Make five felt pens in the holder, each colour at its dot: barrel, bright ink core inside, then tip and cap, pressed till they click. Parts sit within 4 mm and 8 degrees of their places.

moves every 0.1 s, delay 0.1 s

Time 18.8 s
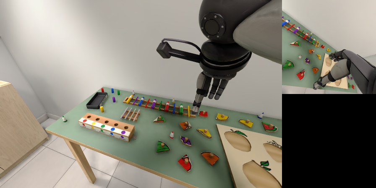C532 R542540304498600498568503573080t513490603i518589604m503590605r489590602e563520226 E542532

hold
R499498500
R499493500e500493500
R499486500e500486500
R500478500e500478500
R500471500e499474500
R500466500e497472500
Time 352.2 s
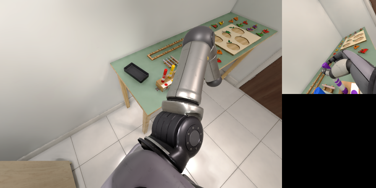C558 R585605384436504577576496564005t512527604i513553605m506537554r492536548e548551328 E452558

R499507500
R499507499
R499507499
R499507499
R499507499
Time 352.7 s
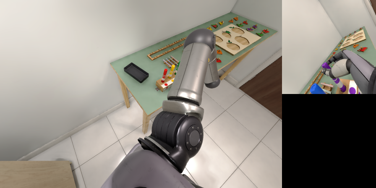C558 R585608384436504577576496564005t512527604i513553605m506537554r492536548e549553327 E452558

R499507500
R499506500
hold
hold
hold
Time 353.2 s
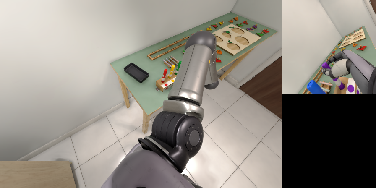C558 R585611384436504577576496564005t513527604i513553605m506537554r492536548e551554327 E452558

Rt501505499i501495499
Rt500502500i500498500
Rt500499500i500501500
Rt500498500i500502500
Rt500497500i500503500
Rt500496500i500504500
Rt500495500i500502500m500500502r500499502
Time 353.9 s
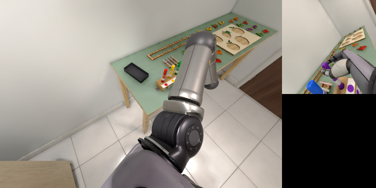C558 R585611384436504577576496564009t513525605i513557606m506537554r492536548e551554327 E452558

Rm500499505r500499504
Rm500499506r500499505
Rm500500502r500499505
R500498499m500500502r500499504
R503494495m500500502
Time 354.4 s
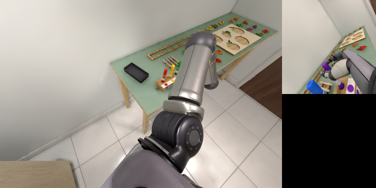C558 R585611384436504577576496564014t513521605i513558606m506537559r492534554e551554327 E452558

R506489492
R505480492m500500502
R503472494
R500469497e492479496
R499471499e494480495
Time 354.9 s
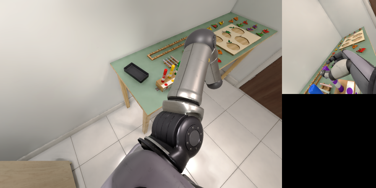C558 R586605382436505576576496564014t513520605i513558606m506536562r492534555e548550327 E452558

R499480499
R500489499
hold
hold
R499499500
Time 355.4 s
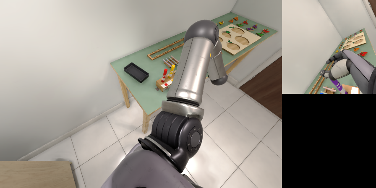C558 R587598382436504577576496564014t513520605i513558606m506536562r492534555e547546326 E452558

hold
Rt500499500i500501500m500500501
Rt499493501i501508501m499501509
Rt499483501i502519501m498508526
Rt500475500i504525500m498532539
Rt501476497i505522497m500549532
Rt501485497i505513497m501540516
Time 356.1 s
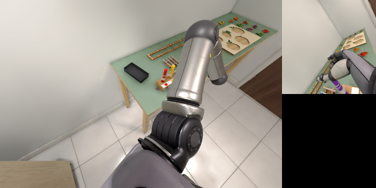C558 R587598382436504577576496564065t513496605i517584606m503564603r492534555e547546326 E452558

Rm502526503
Ri502502500
hold
hold
hold
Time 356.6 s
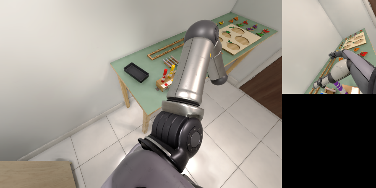C558 R587598382436504577576496564080t513490603i520589604m505590606r492534555e547546326 E452558

hold
R499489499500500499500t500510501i500495501m500495499
R499480500498499497500
R498476501493497489500i500494501m500496500
R498479502486494480500t499507500i500495500m500494500
R497485503481492471500t499507500i500495500m500494500
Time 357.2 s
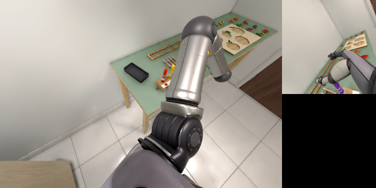C558 R586593382435515574574493567069t513501604i520582606m505583605r492534555e542543326 E452558

R497490504478491466500t500507500i500496500m500495500
R496494505476490464500t500507500i500495500m500495500
R495496505476490464500t500507500m500495500
R494498505476490463500t500506500i500496500m500495500e464515508
R494501506476490463500t500505500i500496500m500495500e464519508
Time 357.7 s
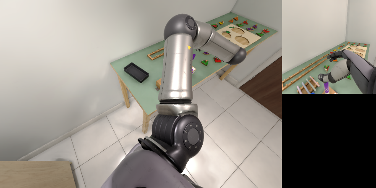C558 R586592384446566552558485580051t512511604i520575605m505575605r492534555e528544329 E452558

R493503506475490463500i500495500m500495500e466524508
R493505506475491464500t500503500i500496500m500495500e466525506
R493508506476491465500t500503500i500495500m500495500e469528505
R493510505478491466500t500503500i500495500m500495500e470529503
R494512504482492472500t500503500i500495500m500495500e477527502
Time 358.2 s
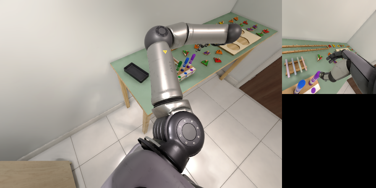C558 R584596385484597518540490591039t513516604i520568605m505567605r492534555e514555332 E452558

R496513503487494479500t500503500i500495500m500495500
R498509501492497488500t500503500i500495500m500495500
R499505500t500503500i500495500m500495500
Rt500503500i500495500m500495500
Rt500503500i500494500m500495500
